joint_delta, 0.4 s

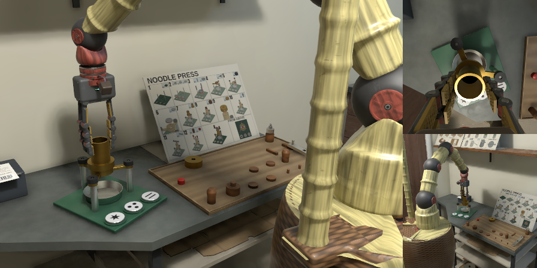R joints -36 30 25 74 0 51 25, 575 396 971, 0 -1 -100, 20 -98 1, 49. Torso joints 261. Base. Camera -429 566 1372, 85 -39 -35, -41 -91 1

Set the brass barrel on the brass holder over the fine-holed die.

R499503499497500501505515
